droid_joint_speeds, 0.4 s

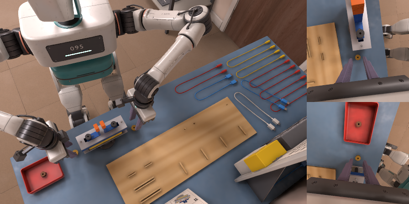R joints 123 32 -119 95 -56 73 -49, 467 -125 67, -3 15 -99, -98 -19 0, 36. L joints 126 39 -119 108 -62 70 -21, 435 141 67, 3 -15 -99, -98 -19 0, 38. Torso joints 209. Base. Camera 759 33 923, -40 22 -89, 34 94 8

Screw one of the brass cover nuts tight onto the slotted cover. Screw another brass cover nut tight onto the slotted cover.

[-0.14, 0.01, -0.06, 0.07, -0.14, -0.17, 0.04, 0.74, -0.15, -0.01, -0.07, 0.05, -0.17, -0.17, 0.05, 0.73, 0.000, 0.000, 0.000, 0.000]
